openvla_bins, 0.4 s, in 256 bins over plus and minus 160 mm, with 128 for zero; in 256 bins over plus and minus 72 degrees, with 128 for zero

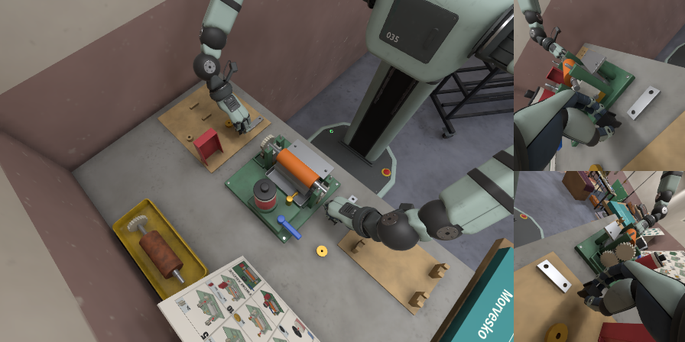R -49 -141 791, 3 43 90, 69 64 -33, 17, tips 13 25 104, 19 55 105, 5 54 105, -8 34 50. L 211 117 668, 4 43 90, 69 64 -33, 17, tips 13 -23 104, 20 -53 106, 5 -53 105, -8 -34 50. Base. Camera 715, -5 -43 -90

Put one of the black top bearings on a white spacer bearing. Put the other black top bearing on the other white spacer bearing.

151 127 60 128 128 128 7 128 128 128 128 128 128 128 128 128 128 129 125 117 89 78 128 128 128 8 127 128 128 128 128 128 128 128 128 128 127 127 128 128 128
